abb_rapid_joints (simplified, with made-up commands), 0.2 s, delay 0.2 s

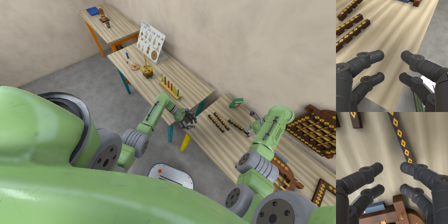R joints 22 7 45 42 39 -113 60, 536 -372 82, 3 2 -100, 71 -70 1, 23, tips 19 -20 146, 18 19 146, -18 19 147, -18 -20 147. L joints -1 -18 63 34 88 -106 22, 450 -13 104, -7 -82 -57, -100 8 0, 23, tips 18 20 147, 18 -19 146, -18 -19 146, -18 19 147. Torso joints 749. Base. Camera 95 22 836, 46 17 -87, 35 -94 0
T_ROB_R: MoveAbsJ [21.8,6.9,44.9,42.1,38.9,-113.1,60.1], v10, fine, tool0;
T_ROB_R: g_MoveTo 23.0;
T_ROB_R: Set_thumb [18.6,-19.5,146.3];
T_ROB_R: Set_index [18.4,19.4,146.3];
T_ROB_R: Set_middle [-18.4,19.4,146.7];
T_ROB_R: Set_ring [-18.4,-19.9,146.8];
T_ROB_L: MoveAbsJ [-0.8,-18.3,63.3,34.5,88.4,-105.6,22.3], v10, fine, tool0;
T_ROB_L: g_MoveTo 22.6;
T_ROB_L: Set_thumb [18.4,19.6,146.8];
T_ROB_L: Set_index [18.4,-19.1,146.5];
T_ROB_L: Set_middle [-18.4,-18.8,146.1];
T_ROB_L: Set_ring [-18.4,19.1,146.6];
Set_torso [748.8];
Set_base [0.0,0.0,0.0];

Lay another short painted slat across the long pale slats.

T_ROB_R: MoveAbsJ [17.6,18.7,35.2,36.0,36.8,-108.0,44.1], v300, fine, tool0;
T_ROB_R: g_MoveTo 22.9;
T_ROB_R: Set_thumb [18.6,-18.8,146.4];
T_ROB_R: Set_index [18.4,20.0,146.4];
T_ROB_R: Set_middle [-18.4,19.1,146.6];
T_ROB_R: Set_ring [-18.4,-19.6,146.8];
T_ROB_L: MoveAbsJ [-0.8,-18.2,63.3,34.5,88.5,-105.7,22.3], v10, fine, tool0;
T_ROB_L: Set_thumb [18.4,18.8,146.8];
T_ROB_L: Set_index [18.4,-18.4,146.4];
T_ROB_L: Set_middle [-18.4,-18.3,146.1];
T_ROB_L: Set_ring [-18.4,19.2,146.5];
